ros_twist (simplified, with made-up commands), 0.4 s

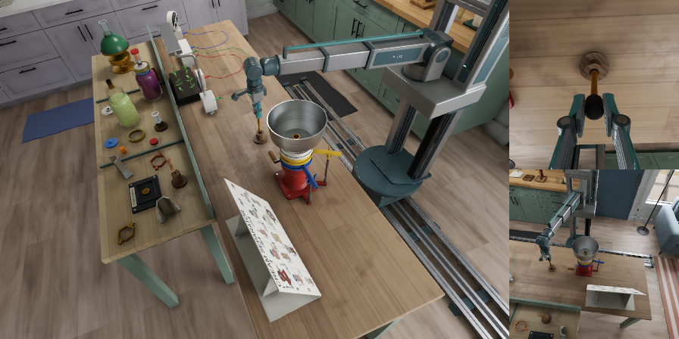R 841 -106 174, 0 0 -100, 0 -100 0, 21. Camera 1167 917 1071, -16 -62 -77, -93 36 -9

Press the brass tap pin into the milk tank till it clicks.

twist: {linear: {x: -0.004, y: 0.020, z: 0.222}, angular: {x: 0.00, y: 0.00, z: 0.00}}
gripper: {position: 0.000}
